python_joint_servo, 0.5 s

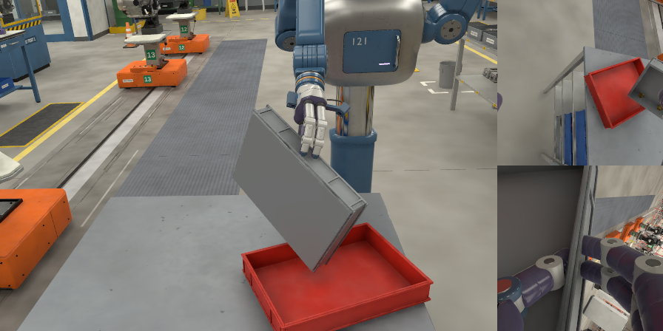R joints 144 -7 106 11 21 -21, 725 -206 280, 84 -6 -54, 53 30 80, 0, tips 0 -11 146, 12 6 146, -12 6 145. L joints 168 19 104 22 -23 67, 644 234 422, 66 -33 -67, -6 -92 39, 126, tips 0 75 145, 12 -74 147, -12 -74 147. Torso joints 830. Camera 1503 -244 621, -90 -9 -42, -7 100 -6
right.servo_j([2.509, -0.127, 1.849, 0.201, 0.363, -0.363])
right.gripper.move(0.000)
right.move_thumb(0.000, -0.011, 0.146)
right.move_index(0.012, 0.006, 0.146)
right.move_middle(-0.012, 0.006, 0.145)
left.servo_j([2.936, 0.323, 1.823, 0.387, -0.410, 1.167])
left.gripper.move(0.126)
left.move_thumb(0.000, 0.075, 0.145)
left.move_index(0.012, -0.074, 0.147)
left.move_middle(-0.012, -0.074, 0.147)
torso.move(0.830)

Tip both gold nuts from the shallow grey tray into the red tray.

right.servo_j([2.450, -0.209, 1.876, 0.114, 0.599, -0.551])
right.move_thumb(0.000, 0.013, 0.132)
right.move_index(0.012, -0.012, 0.137)
right.move_middle(-0.012, -0.008, 0.138)
left.servo_j([2.937, 0.324, 1.825, 0.387, -0.410, 1.166])
